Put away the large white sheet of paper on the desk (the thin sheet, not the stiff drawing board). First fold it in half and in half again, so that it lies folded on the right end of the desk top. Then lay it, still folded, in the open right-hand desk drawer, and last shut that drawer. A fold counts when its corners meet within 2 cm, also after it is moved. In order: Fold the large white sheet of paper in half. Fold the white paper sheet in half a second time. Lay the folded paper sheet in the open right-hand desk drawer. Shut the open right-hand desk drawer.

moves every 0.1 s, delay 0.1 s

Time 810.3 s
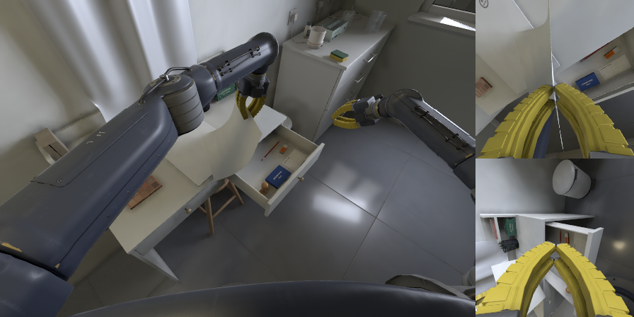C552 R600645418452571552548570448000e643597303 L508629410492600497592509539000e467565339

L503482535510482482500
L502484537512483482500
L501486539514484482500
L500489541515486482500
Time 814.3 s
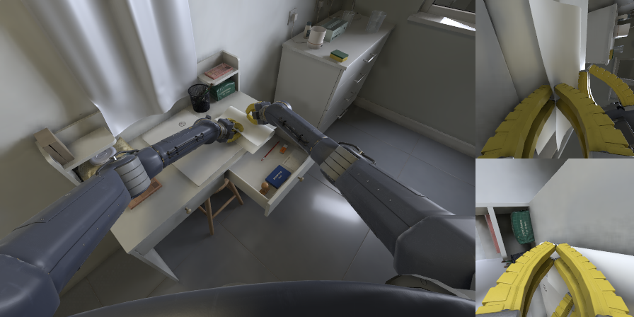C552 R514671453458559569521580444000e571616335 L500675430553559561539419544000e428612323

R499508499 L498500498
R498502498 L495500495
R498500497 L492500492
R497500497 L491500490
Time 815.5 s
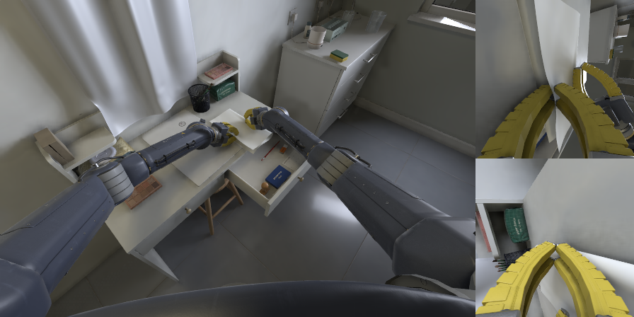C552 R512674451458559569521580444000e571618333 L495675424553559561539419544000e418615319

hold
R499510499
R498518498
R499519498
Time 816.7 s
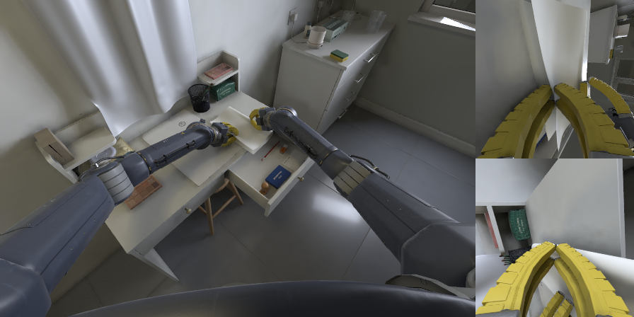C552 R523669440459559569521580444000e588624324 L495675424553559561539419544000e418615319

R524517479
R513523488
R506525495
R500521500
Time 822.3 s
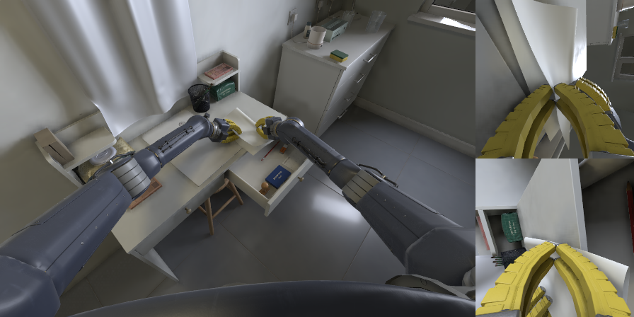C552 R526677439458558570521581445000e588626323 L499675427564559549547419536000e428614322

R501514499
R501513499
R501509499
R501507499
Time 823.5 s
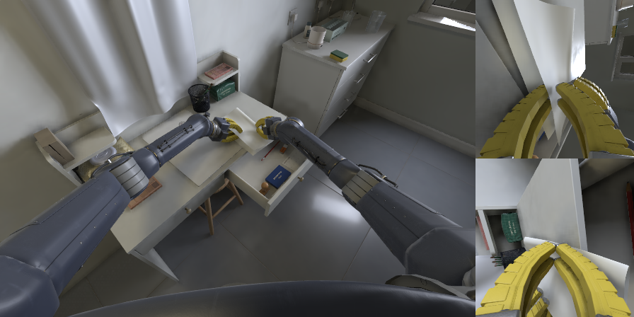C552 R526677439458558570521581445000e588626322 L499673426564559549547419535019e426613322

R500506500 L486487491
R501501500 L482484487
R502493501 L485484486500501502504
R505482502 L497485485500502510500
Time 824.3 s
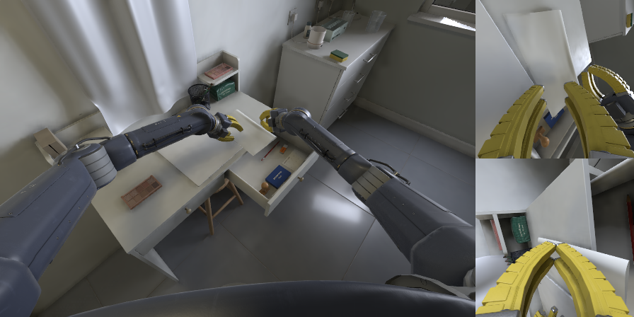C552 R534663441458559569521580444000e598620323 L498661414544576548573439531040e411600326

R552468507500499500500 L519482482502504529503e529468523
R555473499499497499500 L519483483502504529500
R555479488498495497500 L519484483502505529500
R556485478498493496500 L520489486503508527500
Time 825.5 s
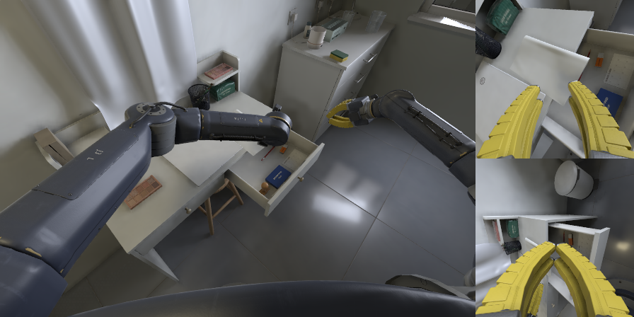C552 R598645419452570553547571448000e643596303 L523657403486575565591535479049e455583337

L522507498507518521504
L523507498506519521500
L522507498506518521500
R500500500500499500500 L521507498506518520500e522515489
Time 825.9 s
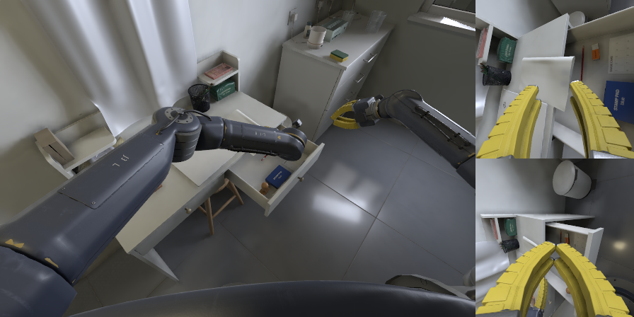C552 R600645418452571552548571448000e644595303 L532660403484564575568563462054e468585334

L520509498506517519500e516524486
L512514501505513515500e510526486
L505520505504509509500e508522488
L497526508502504504500e504523488
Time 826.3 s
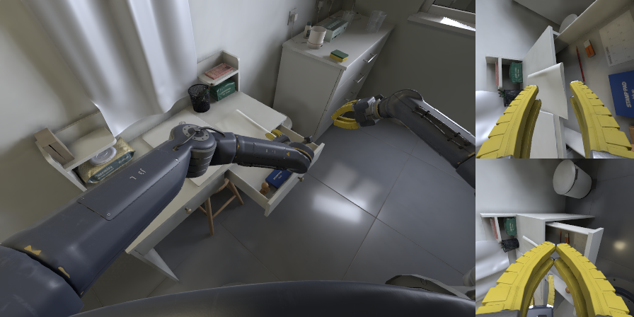C552 R600645418452571552548571448000e644596303 L538665403486555582544578455054e474595329

L492529510e502524487
L491526508
L493519506
L496510503
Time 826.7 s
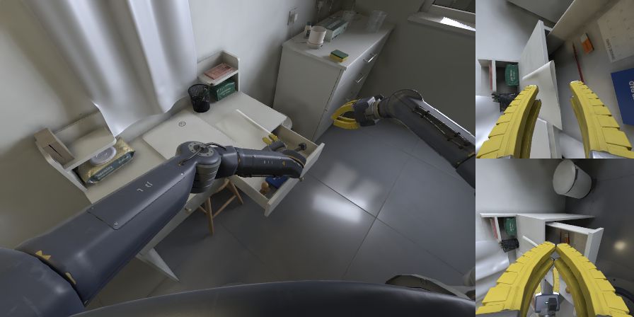C552 R600645418452571552548571448000e644596303 L535676407486554583542579455054e476602324

hold
hold
hold
L498502503
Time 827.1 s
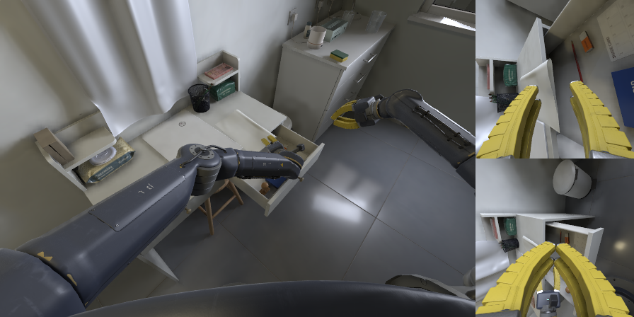C552 R600645418452571552548571448000e644596303 L535676407486554583542579455054e476603324

L495504506500501500500
L491507510
L488507512
L488506512
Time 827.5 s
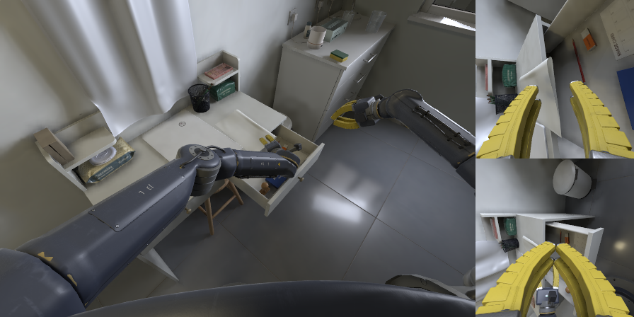C552 R600645418452571552548571448000e644596303 L532679410487554583542579455054e475603324

L489504511
L491502509
L494501506
L497500503
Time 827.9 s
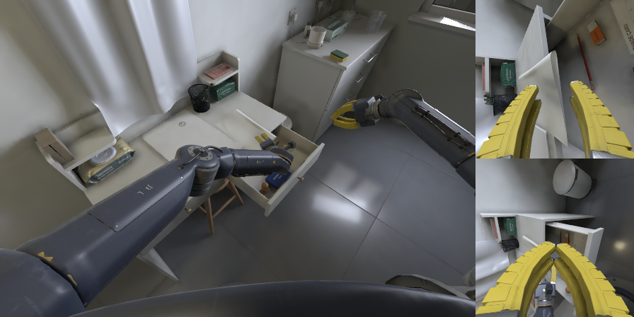C552 R600645418452571552548571448000e644596303 L528680414487554583542579455054e474603324

hold
hold
L500500500500500500460
L500500500500500500460
L500500500500500500460
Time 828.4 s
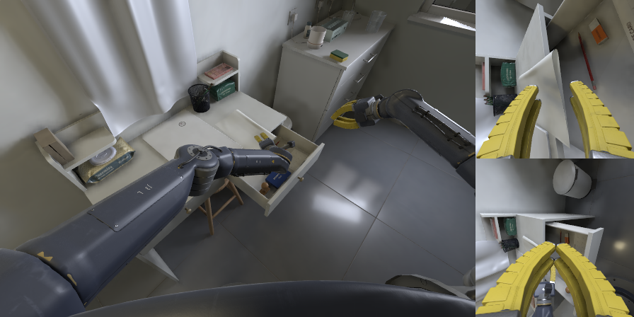C552 R600645418452571552548571448000e644596303 L528680414487554583542579455053e474603324

L500500500500500500460
L500500500500500500460
L500500500500500500469
hold
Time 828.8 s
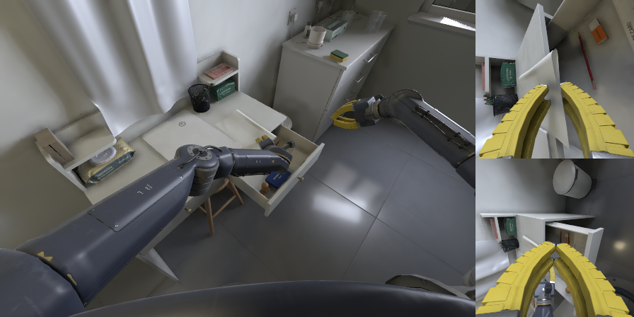C552 R600645418452571552548571448000e644596303 L528680414487554583542579455004e474603324

hold
hold
hold
hold
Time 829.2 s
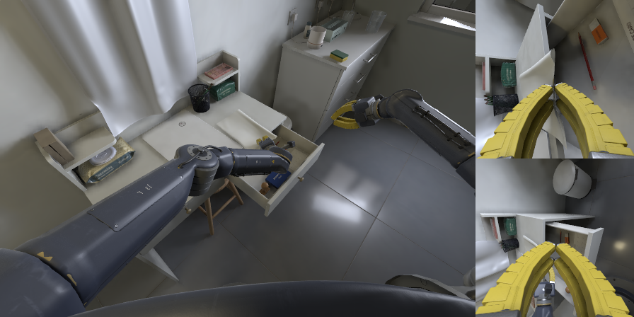C552 R600645418452571552548571448000e644596303 L528680414487554583542579455001e474603324

hold
L501496502497497497500
L501491503494494494500
L502483506491490490500
L502478507488487486500e500479511
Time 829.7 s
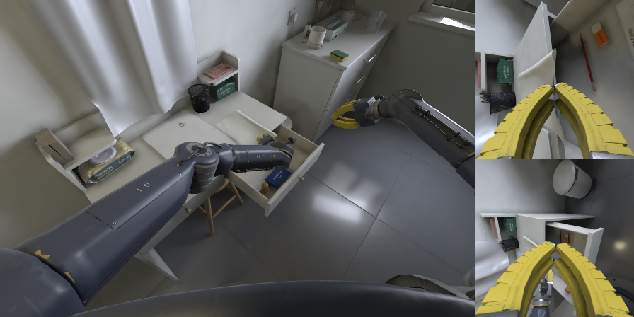C552 R600645418452571552548571448000e644596303 L528676416485561578552572453001e474601326

L503472509487484483500
L502470510487483483500
L501470510489482483500
L499470511491481483500
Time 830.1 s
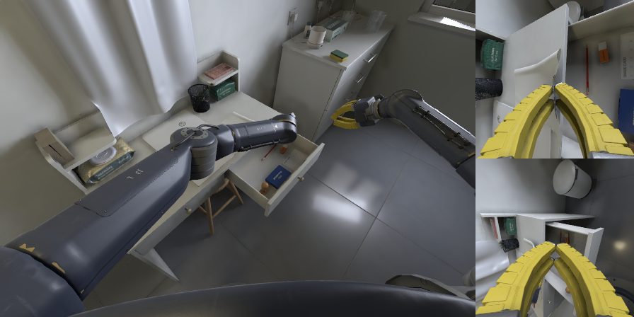C552 R600645418452571552548571448000e644596303 L529664420485577562577548459001e475591330

L498470512492481482500
L498470513493481482500
L497470514495480483500
L497471513496480483500
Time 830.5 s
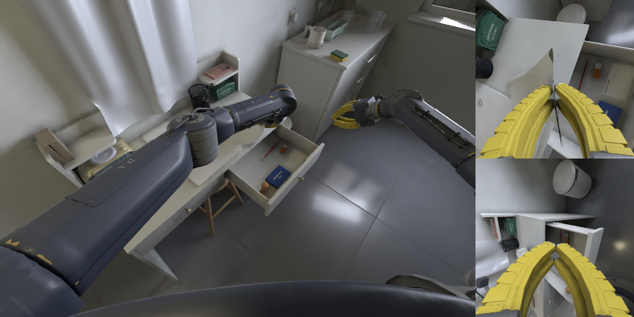C552 R600645418452571552548571448000e644596303 L528652425491586550595522480001e477583332

L495473513498480482500
L493475515499480482500
L493477515501480483500
L493479514502479483500e484489508
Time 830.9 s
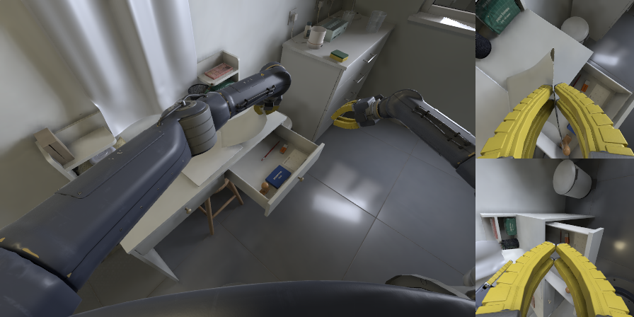C552 R600645418452571552548571448000e644596303 L525641431499588547600497509001e474578335

L490481515503479483500
L489483516504479483500
L490485515506479484500
L489487515507479484500
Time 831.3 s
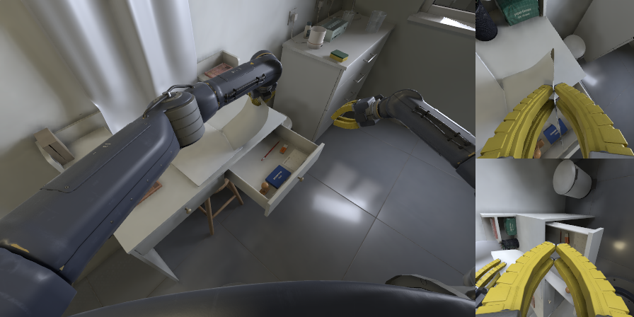C552 R600645418452571552548571448000e644596303 L521633437504584553589472537001e466575338

L487491515508479485500
L487494515508480486500
L490496511507484490500
L493498508505489493500
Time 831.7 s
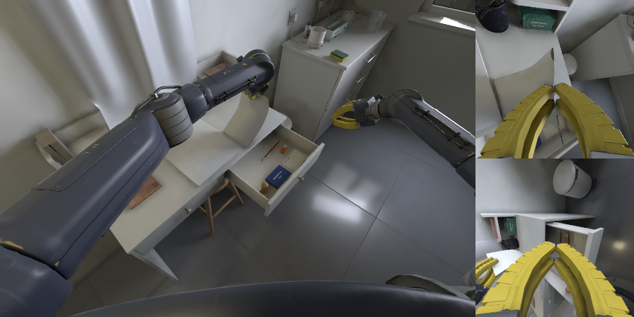C552 R600645418452571552548571448000e644596303 L516630443503577563568452555001e460577338

L496500504
L498500502501498499500
hold
hold
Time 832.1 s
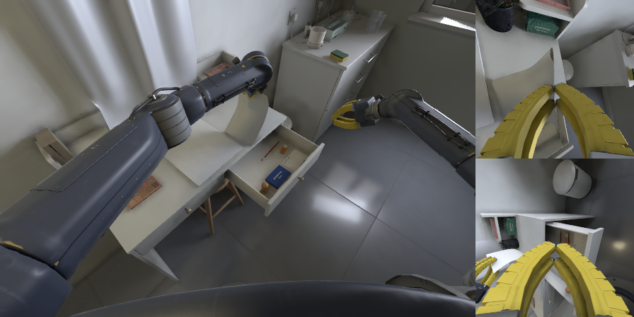C552 R600645418452571552548571448000e644596303 L515630444502576565564449557001e460578338

hold
L499508498502499498500
R499500501500501500500 L498516496504497496500
R492499505500502501500 L495530493507495493500e481524496
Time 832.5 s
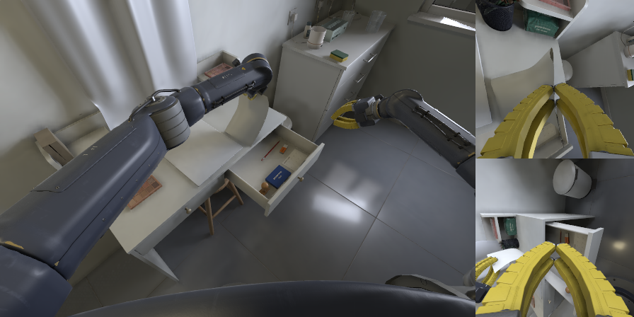C552 R600645418452571552548571448000e644596303 L515633443503574567561445557001e457581338

R482498511501503502500 L495538491509494491500
R469497519502505503500 L493545489510494490500
R457497526502507504500 L493545488510495490500
R451496529502509505500 L493544488510497491500
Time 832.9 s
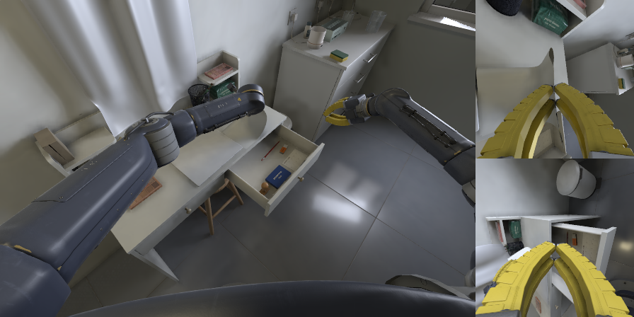C552 R588644425453568557541574446000e638599309 L512650439506564577548431553001e449596333

R448495531503509505500 L492543489509499491500e487542479
R448495531503509505500 L492537489507500493500e492542476
R448496531503509505500 L491532489505499495500e495540475
R448499528503509505500 L492526489504500497500e497533478
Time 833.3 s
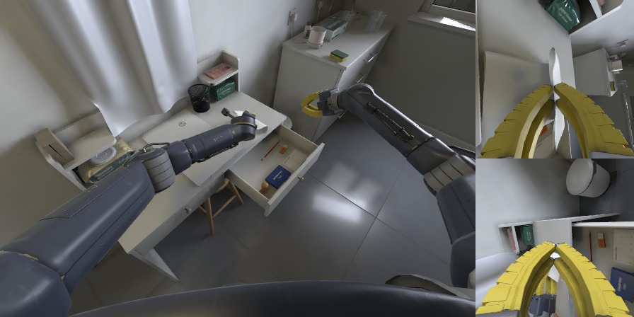C552 R566642438455562565528578445000e624604319 L509666434511555583540421547001e446613324

R448504523502507504500 L492522490503500498500e497526481
R446513517501504502500 L493517493e499519485
R447520512501502501500 L496511495e500513490
R447525509 L498505497
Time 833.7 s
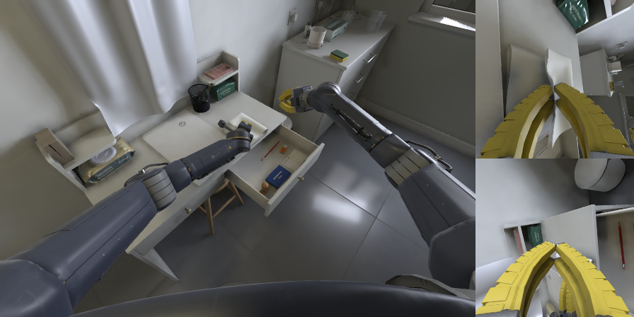C552 R544646446457559569521580444000e606610327 L507673431511552584539419545001e445621318

R446526508 L499502499
R447525507
R451524506
R462519505
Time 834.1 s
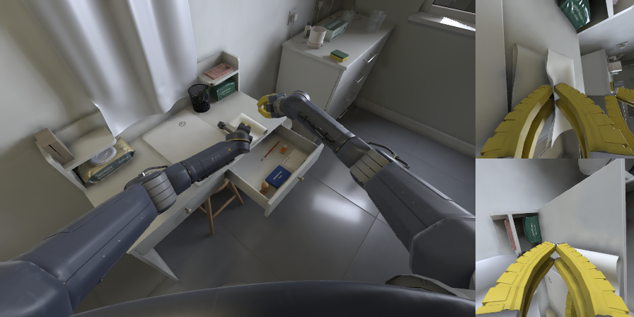C552 R522657449457559569521581445000e587615332 L506674430511552585539419545001e445621317

R474514503
R488516501
R496522500
R500526500
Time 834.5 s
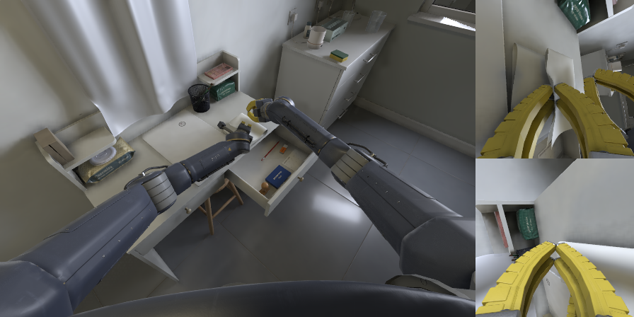C552 R514664449457559569521580445000e579616333 L506674430511552585539419545001e445621317

R501526500
R500522500
R500516500
R499508499 L498500497
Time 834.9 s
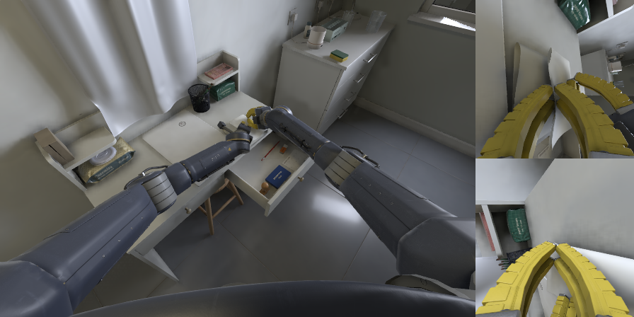C552 R514673449457558569521581445000e575618333 L506674430511552584539419545001e445621317

R498503497 L495500495
R497501496 L491500492
R496501496 L490500490
R495500495 L488501487
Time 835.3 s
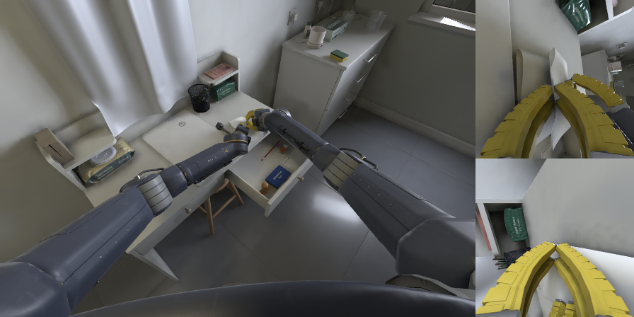C552 R513674448457559569521581445000e575619332 L503674427512552584539419545001e440624315

R495500495 L488501487
R495500495 L488500488e487515485
R496501495 L489500488
R497501496 L491500491
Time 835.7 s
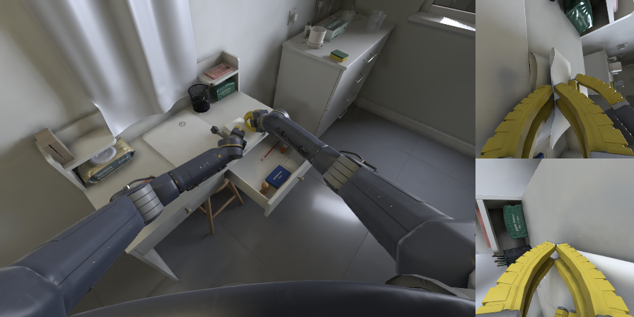C552 R511674446457559569521580445000e576621330 L499674422512552584539419545001e434629310

R498501498 L494500494
hold
hold
L499500500
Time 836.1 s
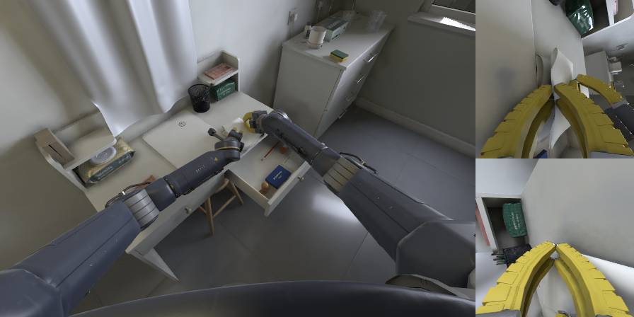C552 R511674445457559569521580444000e576621330 L497674421512552584539419545001e432630308

R500500500
R499501500
R499510499
R498518498
R498519498
R499512499
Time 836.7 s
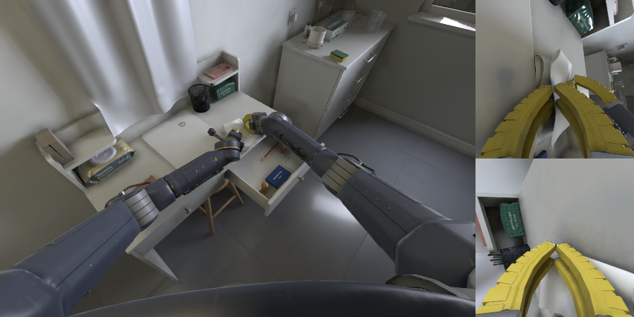C552 R510677445457558569521581445000e574622330 L497674421512552584539419545001e432630309

R500499498
R502484496
R512476487e525508487 L500500499
R524479477
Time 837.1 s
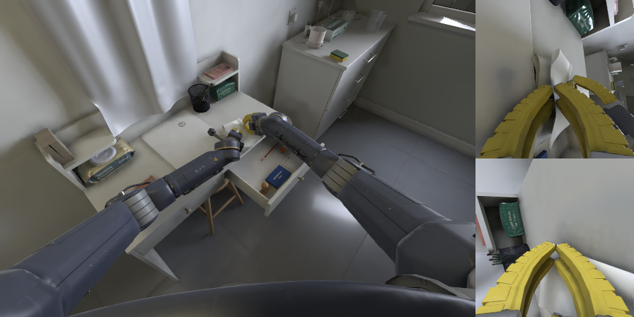C552 R511673444458559569521580445000e579623328 L497674420512552584539419545001e432630308

R532498472
R530512473 L500500500
R519523482
R508525493
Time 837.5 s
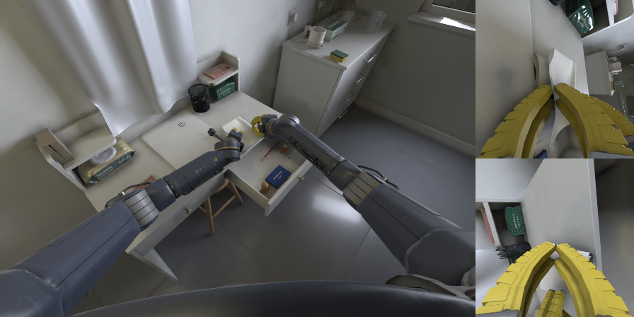C552 R523673433458559569521580444000e592628318 L497674420512552584539419545001e432630308

R501521499500500500500
R501512499
R501499499
R501484499
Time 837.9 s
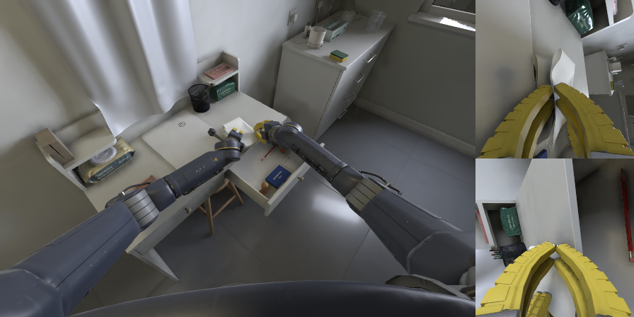C552 R523677433458558570521581445000e592629318 L498674420512552585539419545001e432630308

R499473501 L502500498
R496471504 L504500496
R489482510 L506500495
R482490516 L505500496
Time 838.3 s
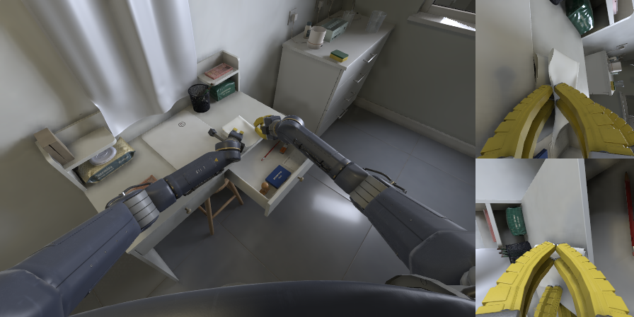C552 R522668433458559569521580445000e592626320 L498674419511552584539419545001e433631308

R476496521 L504500497
R476499523 L501500499
R476500523
R477500521
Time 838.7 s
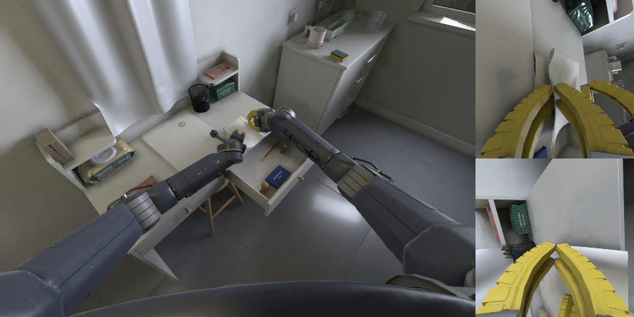C552 R513667442458559569521581445000e580622329 L500674418511552585539419545001e433632307

R482500517
R488502511
R494513505
R498524502
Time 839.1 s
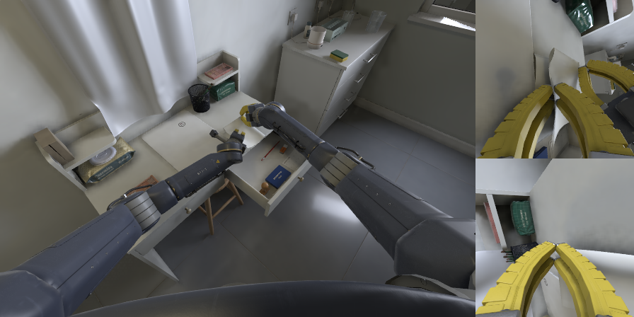C552 R506667448458559569521581445000e571618333 L499674418511552585539419545001e433632307

R499530500
R500527500
R500521500
R502514500
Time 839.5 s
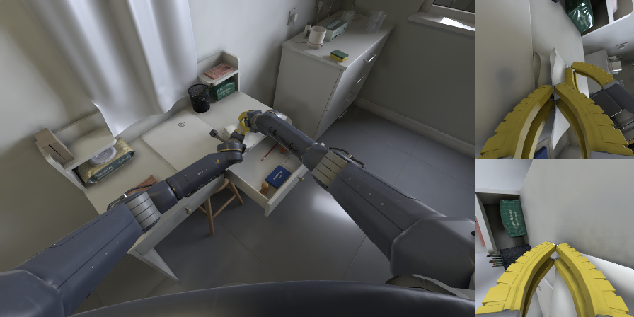C552 R505677449457558569521581445000e566618333 L499674419512552585539419545001e433631308

R502515499
L500501499
hold
hold
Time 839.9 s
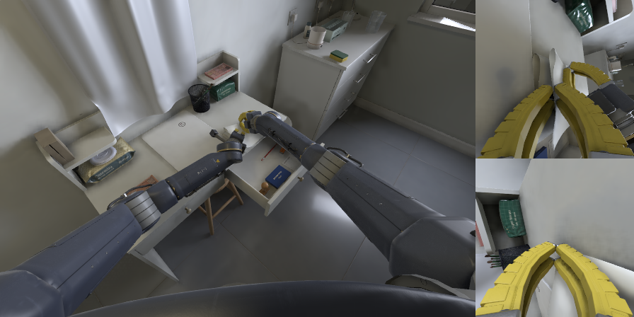C552 R505677449458558569521581445000e566618334 L500674419512552585539419544001e433631308

R502512499
R502499499
R501484500
R494476506
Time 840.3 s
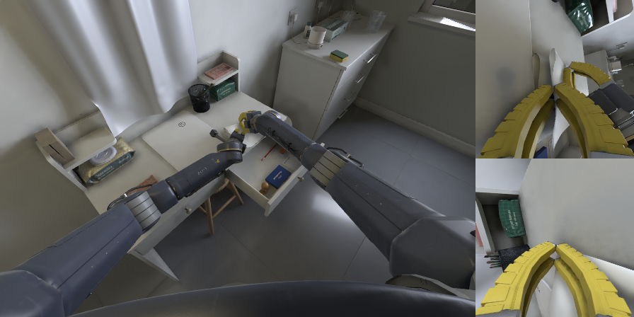C552 R506676448458559569522580444000e568618333 L500674418512552584539419545001e433631307

R487477511
R483496514
R485512514
R490523509
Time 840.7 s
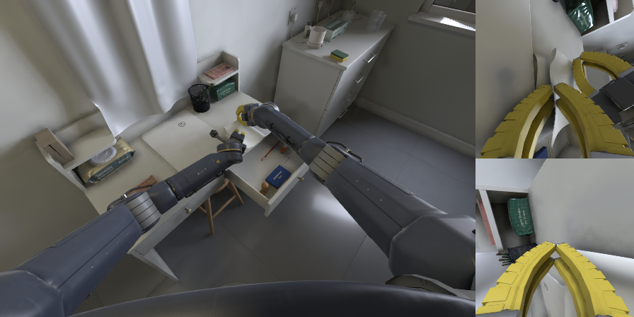C552 R500671453458559569521580444000e559613338 L500674418511552584539419545001e433632307

R497525504
R502520500
R501513500
R502505499
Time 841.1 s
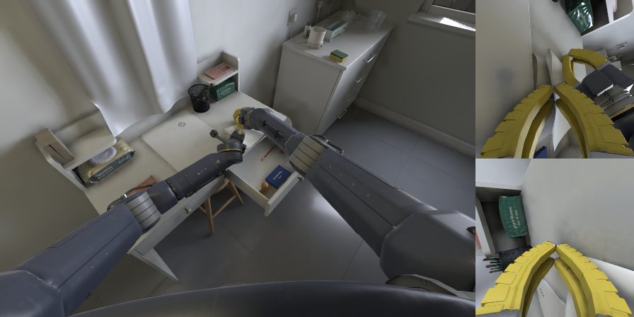C552 R498678455457558569521581445000e548609340 L500674419511552585539419544001e433631308

R502495497e520512494
R502486496
R501478497 L498499501
R502475498 L495499504
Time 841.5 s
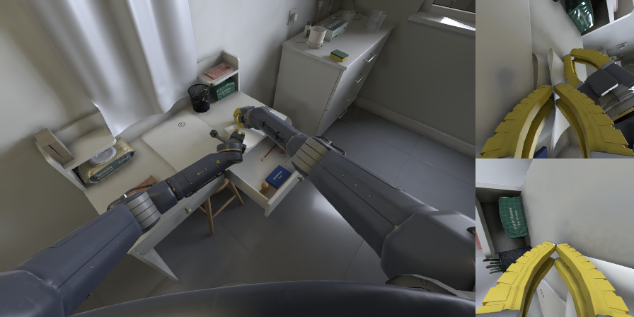C552 R499674454458559569521580444000e556612338 L500674418512552584539419545001e433631307

R506480495 L491500509
R511486489 L487500512
R517494484 L486500512e493492507
R520498482 L490500509e494494506
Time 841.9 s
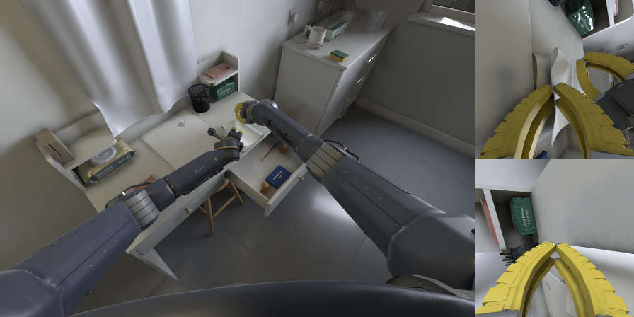C552 R502667451458559569521580444000e568617334 L495674422511552584539419545001e431629309

R521501480 L493500505e496496503
R521501481
R517501484
R511500489
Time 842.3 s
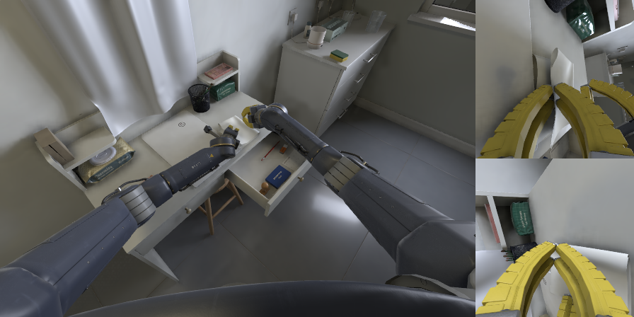C552 R511667443458559569521581445000e580622328 L493674424511552584539419545001e430628310

R506509494
R503520498
R500529499
R500529500
